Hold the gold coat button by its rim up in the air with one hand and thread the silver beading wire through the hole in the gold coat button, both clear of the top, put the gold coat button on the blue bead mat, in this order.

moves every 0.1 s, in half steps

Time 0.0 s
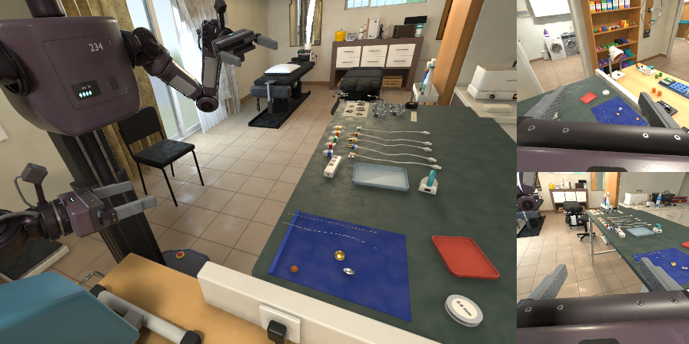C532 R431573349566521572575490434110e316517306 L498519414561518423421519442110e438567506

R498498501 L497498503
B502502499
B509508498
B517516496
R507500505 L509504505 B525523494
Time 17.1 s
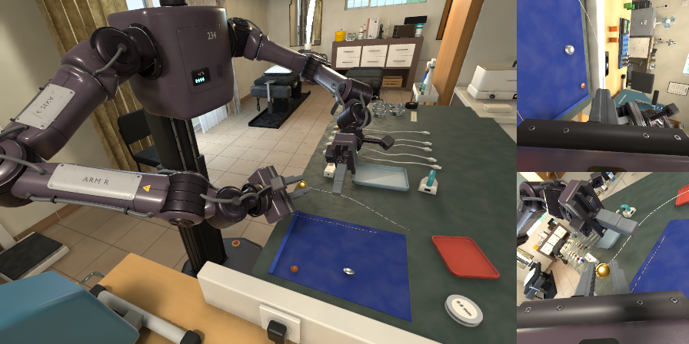C532 R519586364575524561537561430022e393545329 L536588355463551422469414459000e546543483

hold
hold
hold
hold
hold
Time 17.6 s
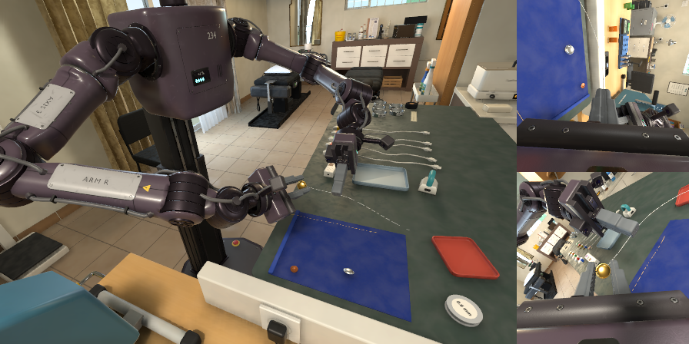C532 R519586364575524561537561430022e393545329 L536588355463551422469414459000e546543483

hold
hold
L497498503
L495498504
L494498505
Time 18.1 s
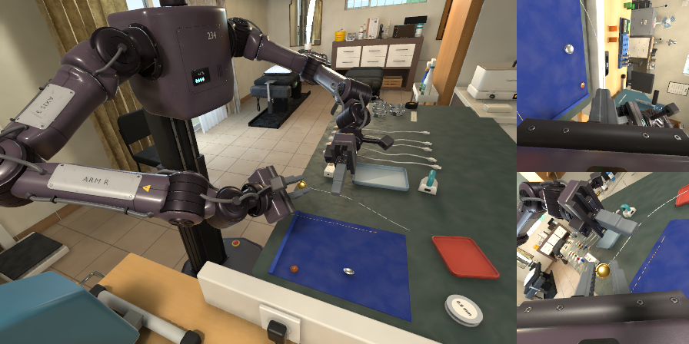C532 R519586364575524561537561430022e393545328 L536588355463551422469414459000e546543483

L494496508
L492496506
L491498508
L486498509
L483498511
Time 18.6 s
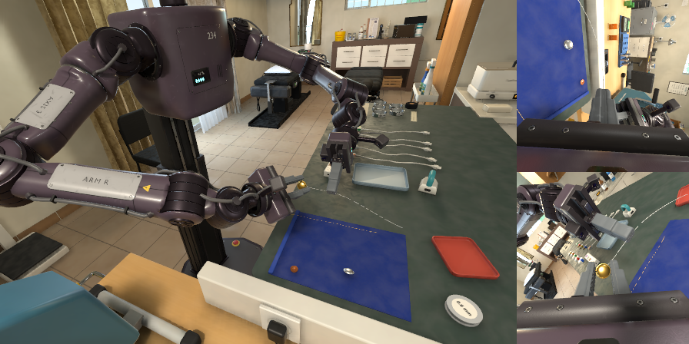C532 R519586364575524561537561430022e393545328 L533588356463551422469414459000e546543485

L480498514
L480496514
L480496514
L480496511
L488498507500502500500
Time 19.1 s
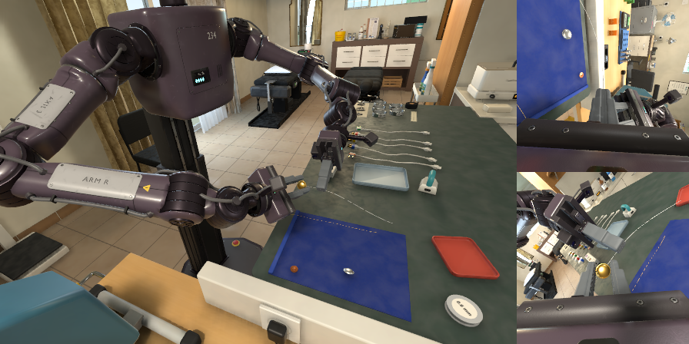C532 R519586364575524561537561430022e393545329 L528587359463551422469414459000e546544488

hold
hold
hold
hold
hold
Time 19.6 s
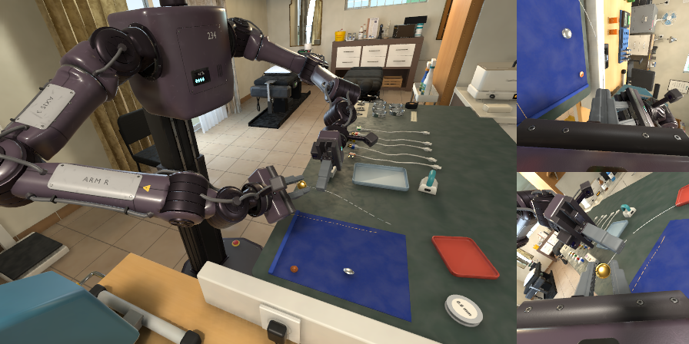C532 R519586364575524561537561430022e393545328 L528588359462551422469414459000e546544488

hold
R502514506490500503500 L501514504502500496500
R506532508478498505500 L505530506504500492500
R508542509471496508500 L508540506505498491500
R509546508466498509500 L511544507507498489500
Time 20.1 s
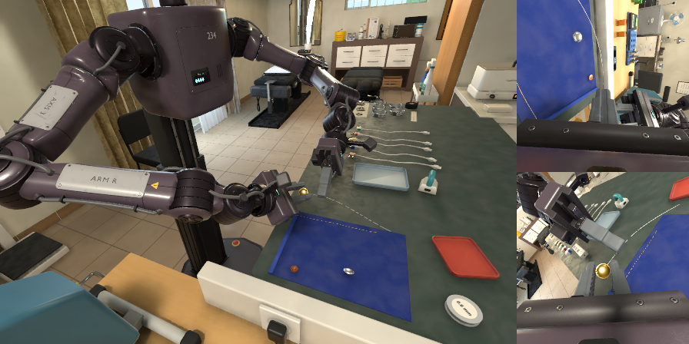C532 R521594365573538557536550421022e396546328 L529595360466555424464418456000e546545487

R509548508465498508500 L508546506508498488500
R506548508465498508500 L506544508507498487500
R505546509465498511500 L505544509506498488500
R505544506465498511500 L506542508507496489500
R506542508465496511500 L505540506508494488500
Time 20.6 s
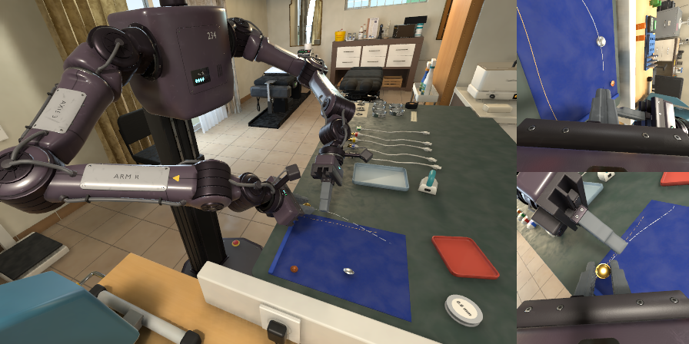C532 R523607367567561542534525409022e402548328 L532607361475564427457425449000e545547486

R503542507465496511500 L505538506508494488500
R502540506465498508500 L504536505508496491500
R504540505467498507500 L502534506508496491500e499500486
R501542504475498507500 L502534506506496492500
R501542504485500504500 L503534503503496495500
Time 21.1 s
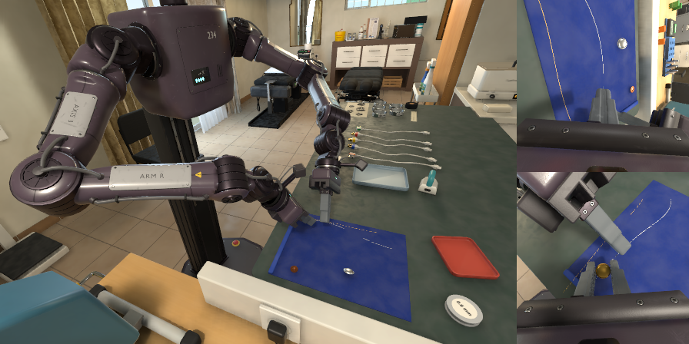C532 R524619368561575525536502407022e410552329 L533617362483570431453433443000e544548483

R500536503493500501500 L500530503
R500526503 L498522504
R498514501 L498512504
hold
hold
hold
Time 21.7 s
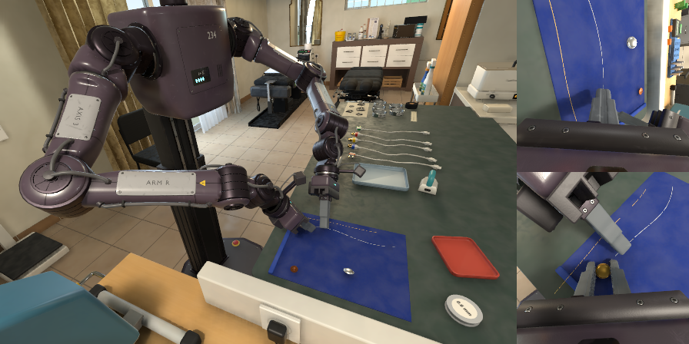C532 R524624368561576523536500407022e411554330 L533622362484571431453433442000e543550482

hold
hold
hold
hold
R498498501500500500511 L498498501500500500513
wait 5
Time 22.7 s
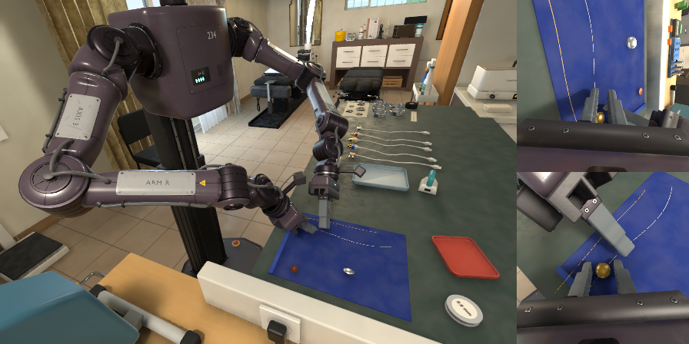C532 R524624368561576524536500407033e411554330 L533622362484571431453433442013e543550482

R496490501 L501494507
R487476497 L503484516
R477460491 L507472528
R466446481 L512458540
R457440473 L516446551
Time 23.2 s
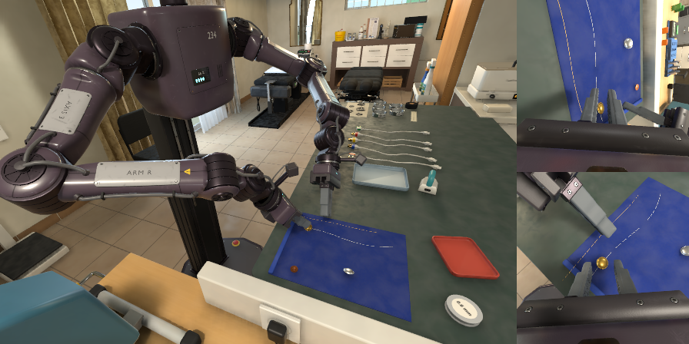C532 R519614364561575523536500407033e406549328 L535614369484571431453433442013e544547488

R451442465 L520438559
R451450462 L521440558
R459460466 L521446548
R472476479 L514464533
R488490492 L506484513
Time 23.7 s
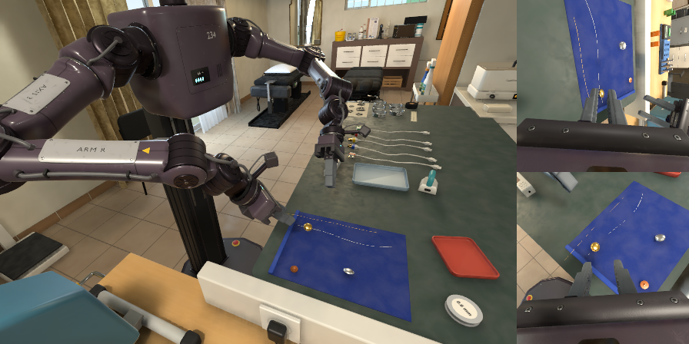C532 R508604356561576523536500407033e394536324 L540601381484571431453433442013e546539502

hold
hold
hold
hold
hold
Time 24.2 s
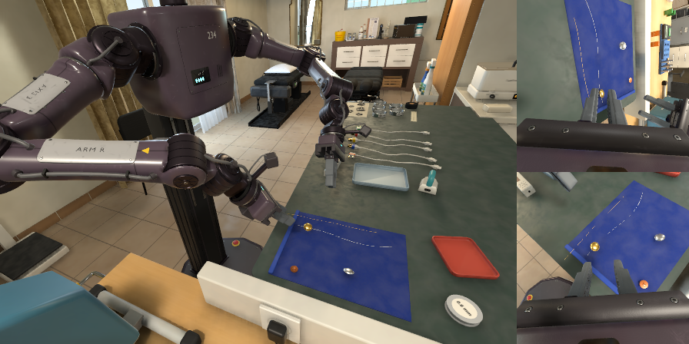C532 R508604356561576524536500407033e394536324 L540602380484571431453433442013e546539502

R498498501
hold
hold
hold
hold
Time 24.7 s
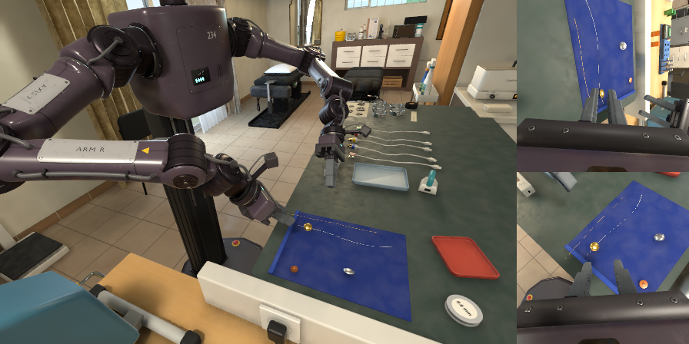C532 R508604356561576524536500407033e394536324 L540602380484571431453433442013e546539502

hold
hold
hold
hold
hold
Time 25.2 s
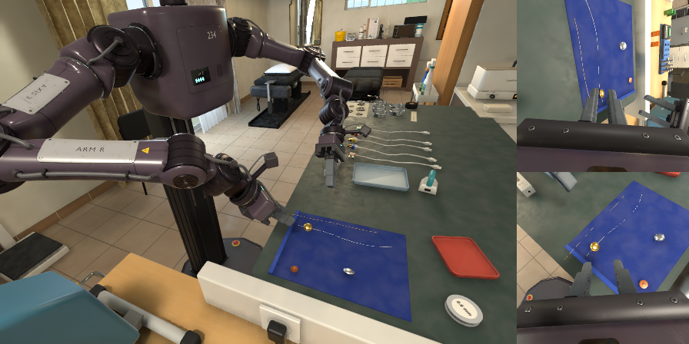C532 R508604356561576524536500407033e394536324 L540602380484571431453433442013e546539502

done
